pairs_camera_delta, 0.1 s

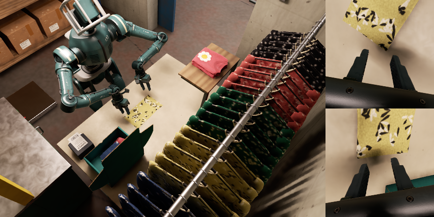R -257 26 1656, 25 69 68, 87 15 -47, 40. L -120 -147 1770, 26 70 67, -88 -12 46, 40. Base. Camera 1501, 3 -54 -84

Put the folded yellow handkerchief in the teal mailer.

R: position x=+16 y=+7 z=-8 rotation rx=+1.0 ry=-7.7 rz=-3.4 | L: position x=-1 y=+1 z=-4 rotation rx=-0.4 ry=-6.2 rz=-3.8
